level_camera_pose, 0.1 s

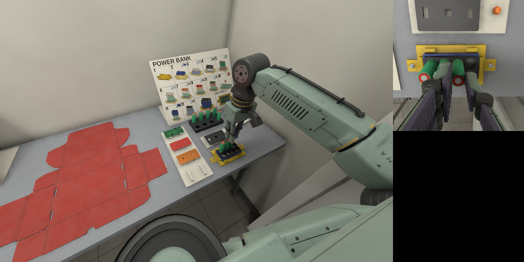R 138 391 358, 1 100 1, 89 -1 45, 16. Base. Head -22 46. Camera 489, 0 72 70, 100 0 0
R535598339501600501589499545016 B500500500 E500500

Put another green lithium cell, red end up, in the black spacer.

R535598339501600501589499545011 E501500
